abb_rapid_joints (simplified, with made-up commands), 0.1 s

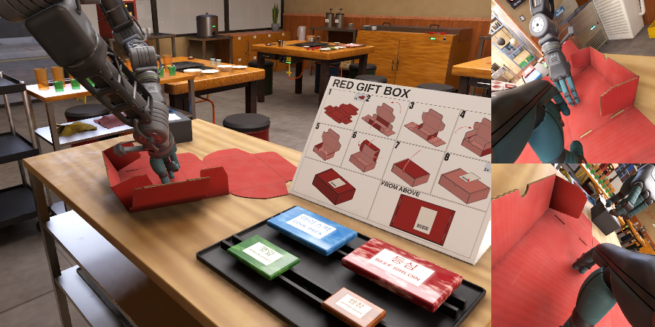R joints -23 74 -42 112 102 -15 -105, 209 -283 834, 24 2 -97, 2 100 2, 96, tips 15 -14 122, 24 106 124, 6 106 125, -10 41 66. L joints 21 30 -86 119 19 -49 5, 184 -86 913, 2 -7 -100, -13 99 -8, 28, tips 16 -17 106, 16 -77 107, 6 -44 74, -10 -40 66. Torso joints 531. Base. Camera 156 -1242 1262, 23 90 -37, 97 -25 -1
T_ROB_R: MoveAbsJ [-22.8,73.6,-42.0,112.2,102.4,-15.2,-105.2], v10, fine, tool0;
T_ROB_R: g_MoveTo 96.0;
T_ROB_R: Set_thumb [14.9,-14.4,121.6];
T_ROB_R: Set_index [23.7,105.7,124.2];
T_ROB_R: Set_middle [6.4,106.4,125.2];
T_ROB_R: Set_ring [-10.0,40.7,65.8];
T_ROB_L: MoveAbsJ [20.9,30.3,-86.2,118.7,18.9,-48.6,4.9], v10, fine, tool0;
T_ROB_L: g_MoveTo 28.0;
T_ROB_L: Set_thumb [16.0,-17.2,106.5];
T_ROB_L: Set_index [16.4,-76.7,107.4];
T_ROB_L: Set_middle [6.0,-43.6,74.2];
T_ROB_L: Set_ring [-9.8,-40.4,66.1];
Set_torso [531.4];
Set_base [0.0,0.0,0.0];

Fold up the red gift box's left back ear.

T_ROB_R: MoveAbsJ [-21.8,71.9,-43.3,110.4,99.7,-15.3,-104.0], v80, fine, tool0;
T_ROB_R: g_MoveTo 89.9;
T_ROB_R: Set_thumb [16.9,-7.3,123.2];
T_ROB_R: Set_index [25.2,91.2,127.7];
T_ROB_R: Set_middle [6.4,105.9,125.7];
T_ROB_L: MoveAbsJ [24.6,33.7,-85.5,114.7,26.2,-41.3,0.6], v300, fine, tool0;
T_ROB_L: g_MoveTo 28.1;
T_ROB_L: Set_thumb [15.9,-17.1,106.5];
T_ROB_L: Set_middle [6.0,-43.6,74.3];
T_ROB_L: Set_ring [-9.8,-40.3,65.5];
Set_torso [530.2];
